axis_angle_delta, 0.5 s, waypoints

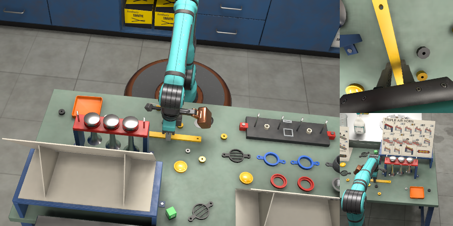R 587 -76 15, 0 0 -100, -100 9 0, 23. Camera 1609 -147 1374, -64 4 -77, 0 100 5

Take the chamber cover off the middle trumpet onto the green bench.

position: 0.0 -0.2 0.0; rotation: 0.67 0.74 -0.01 0.4; gripper: 3.7
